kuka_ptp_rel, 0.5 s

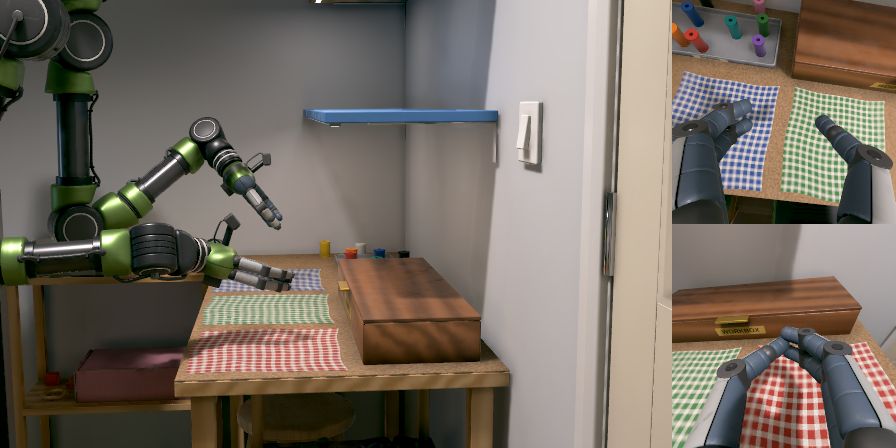R joints -3 -32 125 66 -41 33, 469 -139 112, 95 0 -31, 0 -100 0, 0, tips 0 -3 144, 12 5 146, -12 5 146. L joints 21 -9 136 52 -101 78, 473 251 162, 61 0 -79, 0 -100 0, 70, tips 0 44 145, 12 -43 146, -12 -43 146. Torso joints 578. Base. Camera 387 -1578 410, 12 98 -14, 99 -12 -1

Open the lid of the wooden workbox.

R: PTP_REL {A1 0.21, A2 -0.07, A3 0.03, A4 0.22, A5 -0.16, A6 -0.22}
L: PTP_REL {A1 -0.13, A2 -0.08, A3 0.15, A4 -0.09, A5 0.04, A6 0.08}
L: GRIP(70.5)
SET_base({forward 27.7, left 110.6, turn_left -1.37})
